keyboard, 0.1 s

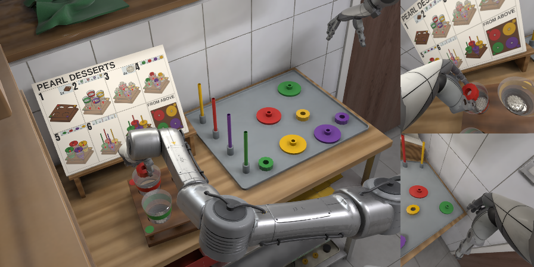R 455 865 1377, 0 100 0, -80 0 60, 104, tips 9 -10 133, 25 112 135, 6 113 135, -11 113 131. L -247 957 897, 10 99 9, 69 0 -73, 27, tips 14 -20 134, 17 -79 136, 7 -48 74, -10 -44 65. Base. Camera 1112, -5 68 73, 100 8 0

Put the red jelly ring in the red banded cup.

L> f3 x15
